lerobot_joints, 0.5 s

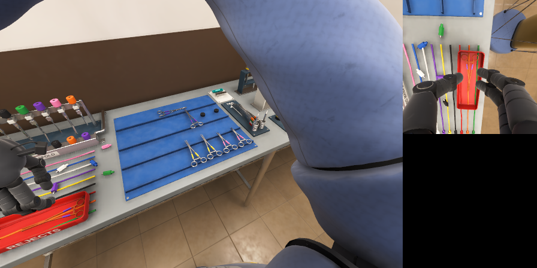R joints 128 -13 -99 110 -58 28 29, 423 334 133, 0 2 -100, -99 -16 0, 28, tips 0 -26 177, 15 25 178, -15 24 178. Torso joints 602. Base. Head -14 44. Camera 135 -21 537, 69 -17 -70, -24 -97 0
{"j1.pos": 128.3, "j2.pos": -12.8, "j3.pos": -99.2, "j4.pos": 109.8, "j5.pos": -58.1, "j6.pos": 27.9, "j7.pos": 28.6, "grip.pos": 18, "thumb_x.pos": 0.0, "thumb_y.pos": -26.2, "thumb_z.pos": 176.7, "index_x.pos": 15.2, "index_y.pos": 24.6, "index_z.pos": 178.0, "middle_x.pos": -15.2, "middle_y.pos": 24.1, "middle_z.pos": 178.4, "t1.pos": 602.2, "forward.pos": 0.0, "left.pos": 0.0, "turn_left.pos": 0.0, "pan.pos": -14.1, "tilt.pos": 44.1}

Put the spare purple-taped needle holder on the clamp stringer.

{"j1.pos": 128.4, "j2.pos": -12.8, "j3.pos": -99.1, "j4.pos": 109.7, "j5.pos": -58.2, "j6.pos": 28.2, "j7.pos": 28.5, "grip.pos": 45, "thumb_x.pos": 0.0, "thumb_y.pos": -52.8, "thumb_z.pos": 182.2, "index_x.pos": 15.2, "index_y.pos": 52.7, "index_z.pos": 182.6, "middle_x.pos": -15.2, "middle_y.pos": 50.9, "middle_z.pos": 182.5, "t1.pos": 602.1, "forward.pos": 0.0, "left.pos": 0.1, "turn_left.pos": 0.0, "pan.pos": -14.0, "tilt.pos": 44.2}
